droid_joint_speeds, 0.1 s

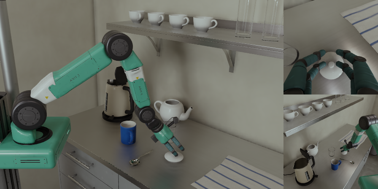R joints -16 51 115 0 -24 90, 626 166 48, 59 17 -79, 28 -96 0, 26, tips 18 -21 147, 18 22 147, -18 22 147, -18 -21 147. Torso joints 931. Camera 440 -973 736, 2 94 -35, 100 -2 1

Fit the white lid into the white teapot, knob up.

[0.00, 0.00, 0.00, 0.00, 0.00, 0.00, 0.88, 0.000, 0.000, 0.000, 0.000, 0.000, 0.000, 0.000, 0.000, 0.000, 0.000, 0.000, 0.000, 0.000]
